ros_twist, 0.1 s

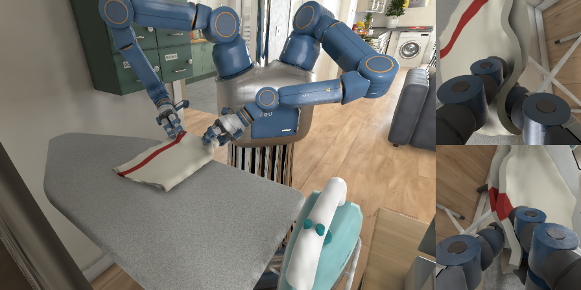R 170 -364 910, 82 29 -49, 57 -36 74, 0, tips 0 -10 117, 16 9 120, -16 9 120. L 271 -249 908, 1 -82 -57, -43 51 -74, 0, tips 0 1 114, 20 -9 120, -15 -35 117. Camera 958 -319 1254, -88 11 -46, 15 99 -4

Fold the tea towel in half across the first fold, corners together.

right_twist: {linear: {x: 0.028, y: -0.012, z: 0.089}, angular: {x: 0.23, y: 0.29, z: 0.00}}
right_gripper: {position: 0.000}
right_thumb: {thumb_x: 0.000, thumb_y: 0.000, thumb_z: 0.000}
right_index: {index_x: 0.000, index_y: 0.000, index_z: 0.000}
right_middle: {middle_x: 0.000, middle_y: 0.000, middle_z: 0.000}
left_twist: {linear: {x: 0.008, y: -0.020, z: 0.094}, angular: {x: 0.16, y: 0.16, z: 0.05}}
left_gripper: {position: 0.000}
left_thumb: {thumb_x: 0.000, thumb_y: 0.000, thumb_z: 0.000}
left_index: {index_x: 0.000, index_y: 0.000, index_z: 0.000}
left_middle: {middle_x: 0.000, middle_y: 0.000, middle_z: 0.000}
